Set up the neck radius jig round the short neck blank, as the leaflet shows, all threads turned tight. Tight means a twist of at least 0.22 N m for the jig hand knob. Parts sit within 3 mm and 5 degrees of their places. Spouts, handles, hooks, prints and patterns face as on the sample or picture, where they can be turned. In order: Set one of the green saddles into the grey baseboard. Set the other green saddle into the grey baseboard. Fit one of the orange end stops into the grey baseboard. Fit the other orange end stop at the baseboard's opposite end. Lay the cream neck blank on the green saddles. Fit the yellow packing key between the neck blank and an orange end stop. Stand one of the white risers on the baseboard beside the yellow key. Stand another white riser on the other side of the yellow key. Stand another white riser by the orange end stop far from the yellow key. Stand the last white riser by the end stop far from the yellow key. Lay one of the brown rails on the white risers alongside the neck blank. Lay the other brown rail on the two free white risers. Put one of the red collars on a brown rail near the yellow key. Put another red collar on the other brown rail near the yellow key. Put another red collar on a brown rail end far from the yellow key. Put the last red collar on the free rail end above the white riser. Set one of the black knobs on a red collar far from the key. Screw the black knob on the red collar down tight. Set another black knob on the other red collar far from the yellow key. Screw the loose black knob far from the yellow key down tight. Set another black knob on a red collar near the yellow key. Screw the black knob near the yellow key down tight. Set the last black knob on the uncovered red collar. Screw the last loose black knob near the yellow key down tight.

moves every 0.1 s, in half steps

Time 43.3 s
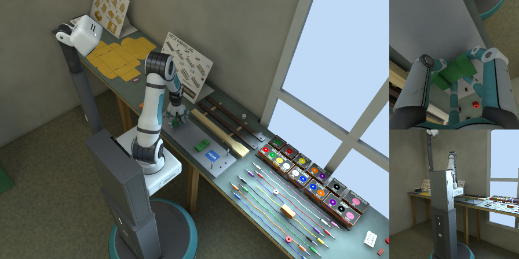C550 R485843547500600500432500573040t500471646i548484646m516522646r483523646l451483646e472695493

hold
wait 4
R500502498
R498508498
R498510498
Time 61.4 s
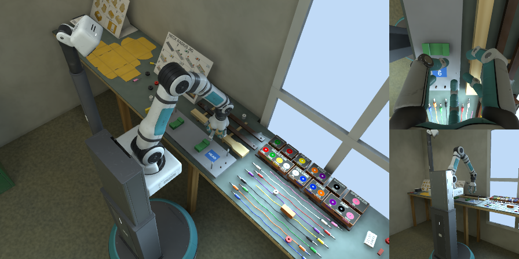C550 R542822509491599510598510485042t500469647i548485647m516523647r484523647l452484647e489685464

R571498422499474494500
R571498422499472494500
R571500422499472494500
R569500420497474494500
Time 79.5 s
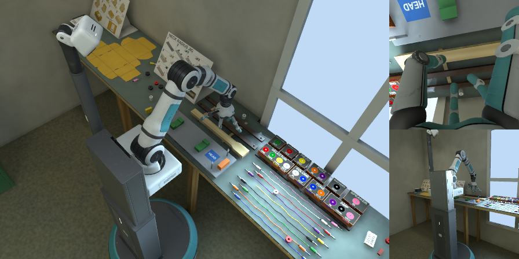C550 R551826531500600500539500592062t500461646i613463629m523531647r477531647l391464632e497695479

R502542498500558500500
R502550498502552500500
R500560498502540500500
R499564496500524500500
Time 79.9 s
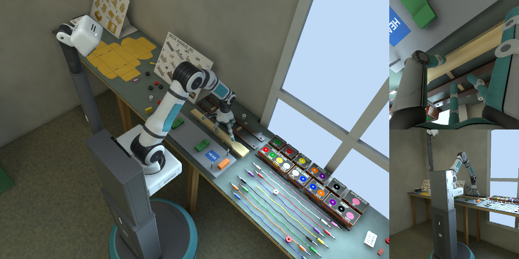C550 R551837531500600500571500571062t500461646i613463629m523531647r477531647l391464632e501700483

R500558498
R500546498
R500532498
R499516496
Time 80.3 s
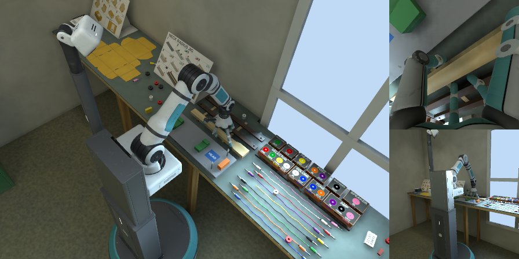C550 R551848531500600500573500568062t500461646i613463629m523531647r477531647l391464632e506706487

hold
hold
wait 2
Rt500503500m498497500r502497500
Rt500504500m497496500r503496500
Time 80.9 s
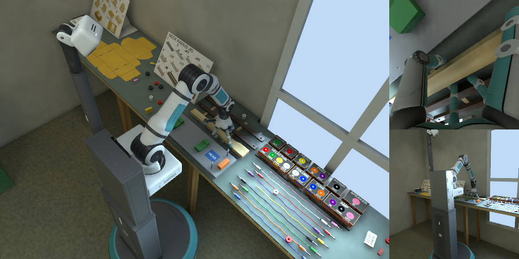C550 R551849531500600500573500568059t500462646i613463629m522530647r478530647l391464632e506706487

Rt500504500r503496500
Rt500504500m497496500r503496500
Rt500504500m497496500r503496500
Rt500504500m497496500r503496500
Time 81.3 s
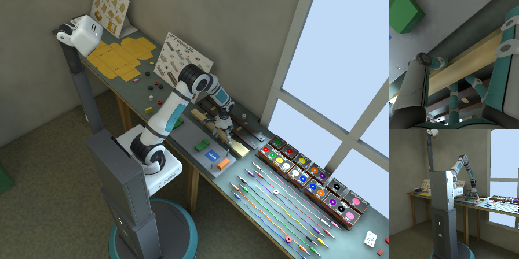C550 R551849531500600500573500568048t500467646i613463629m519526647r481525647l391464632e506706487

Rt500504500m497496500r503496500
Rt500504500m497496500r503496500
Rt500499500m497496500r503496500
Rt500499500m497496500r501499500
Rt500512495i497501502m494492496r506491495l498499498
Rt500525488i494502505m489484490r512483489l501500500
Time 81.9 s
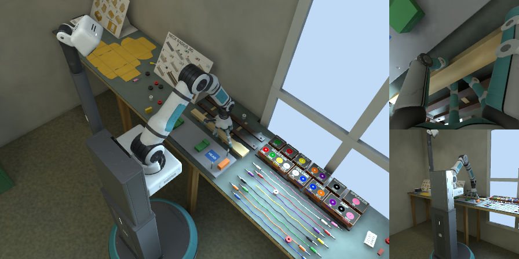C550 R552849531500600500573500568040t500469646i612464629m515521647r484522647l391464633e506706487

Rt500533481i494502505m484477483r517476483l503501503
Ri494502505r515477484l505502504
Ri494502505m487477484r513476485l505502504
Ri494502505m489477485r511476485
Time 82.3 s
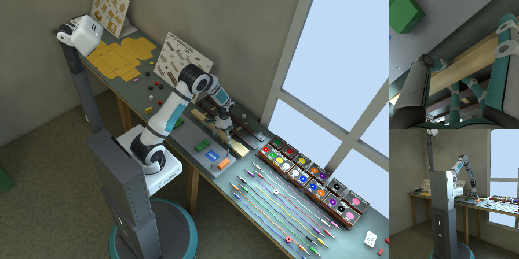C550 R551849531500600500573500568035t500472646i605466635m511521645r489521645l396466637e506706488

R500488498i494502504l505502504
R500470498i494502504m490476486r510476486
R500444498t500531481i493502504m491476486l502501501
R500418498i493502504
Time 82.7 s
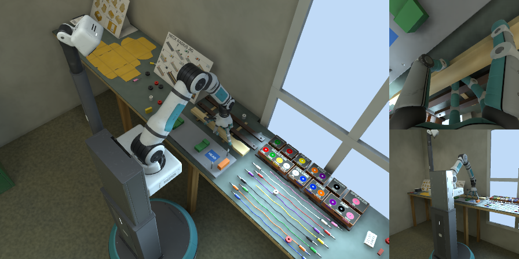C550 R551843531500600500573500568035t500471646i599468640m511521645r488521645l400468640e504703485

R491406494
R475408488i493503504m492475486r509475486
R452426480
R426452471
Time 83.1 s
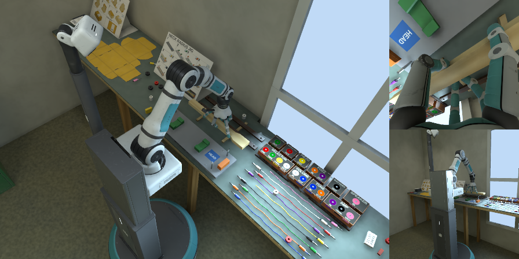C550 R546824529500600500573500568035t500472646i593468643m511521645r488521645l404468642e493692476

R408476464
R404492463i496503502m493475486r508475486
R406506462
R410520464
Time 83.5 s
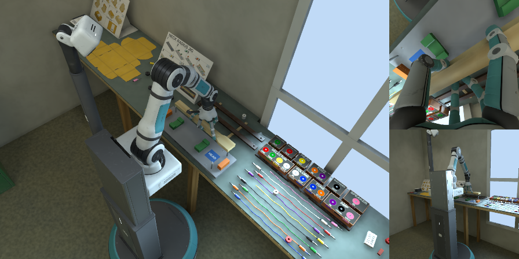C550 R525823522501600500573500568035t500472646i591469644m511521645r488521645l404468642e481684469

R430534470
R460548483t500532480m494474486r507475486
R484548491
R495534497
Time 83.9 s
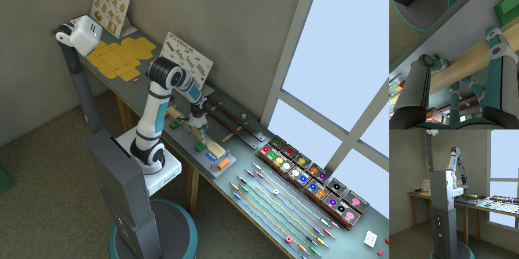C550 R514833518500600500573500568035t500472646i591469644m512521645r488521645l404468642e480685472

R499520496
R499516496m495474486r506474486
R499510496
hold
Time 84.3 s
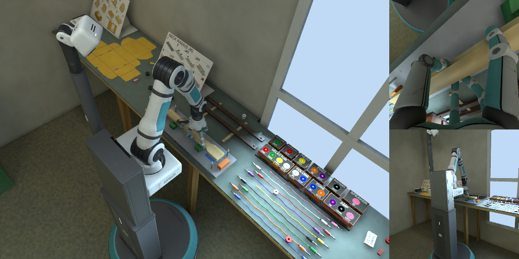C550 R514837518500600500573500568035t500471646i591469644m512521645r488521645l404468642e483687475

R502498498m496474487r505474487
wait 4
Rt500532479m497474486r504474486
hold
hold
R498512498t500531480m498474487r503474487
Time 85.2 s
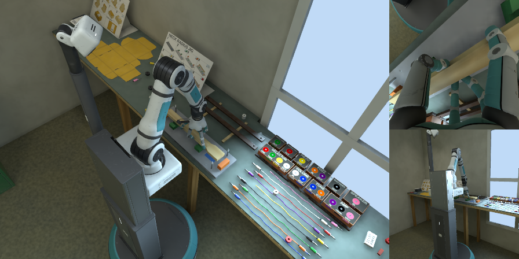C550 R514837518500600500573500568035t500472646i591469644m512521645r488521646l404468642e483687475

R498528498
R494530501
R492522503
R494510501m499473487r502474487
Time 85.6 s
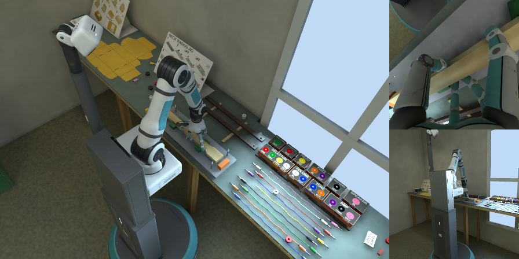C550 R513844519500600500573500568035t500472646i591469644m512521645r487521646l404468642e486691480

hold
hold
R500500500t500525486i499502501m497480490r505481491l498500499
Rt500509497i500501500m499493498r501493498l499500499
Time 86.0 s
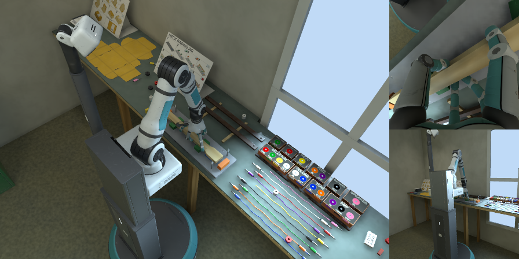C550 R513844519500600500573500568035t500471646i591469644m512521645r487521646l404468642e486691481

Rt500499500i500501500m501500500r499500500l499500500
R498498498i500501500m501500500r499500500l501501501
Ri500501500m501500500r499500500
R500498498t500500499m502500500r499500500
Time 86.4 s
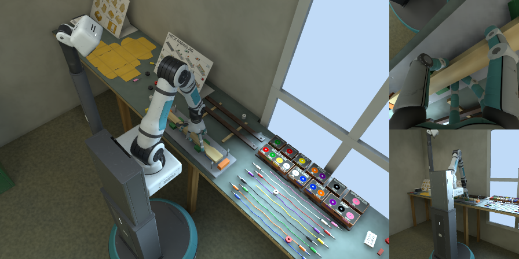C550 R513844519500600500573500568039t500469646i590469644m512523646r486523646l404467642e486691481

Rt500497500i503500498m504502500r498502500l500501500
Rt500492500i506499497m509507500r493507500l493498495
Rt500489500i514497492m512510500r490511499l486497490
Rt500493500i522495486m508508500r492508500l488498491
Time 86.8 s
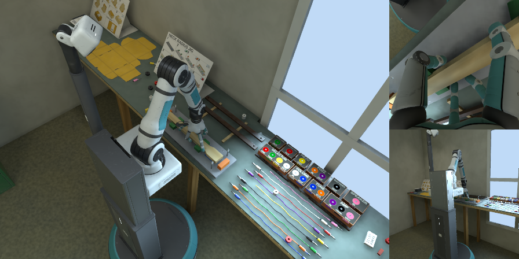C550 R513844519500600500573500568058t500460646i599467640m521529646r480530646l396466637e486691481

Rt500498500i516496489m504504500r496504500l491498493
Rt500502501i510497492l494498494
Rm500500501
hold
